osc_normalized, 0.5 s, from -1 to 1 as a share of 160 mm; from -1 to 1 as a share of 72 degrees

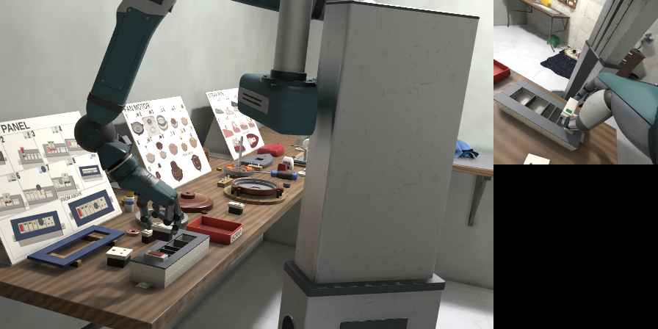R 162 326 109, 26 -19 -95, -58 -81 0, 25, tips 15 20 124, 15 74 125, 7 45 63. Base. Camera -941 524 504, 93 -31 -22, -30 -95 10

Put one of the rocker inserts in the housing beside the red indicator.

[-0.006, -0.002, -0.070, -0.006, 0.000, -0.003, 0.80, 0.000, 0.000, 0.000, 0.000, 0.000, 0.000, 0.000, 0.000, 0.000, 0.000, 0.000, -0.001]
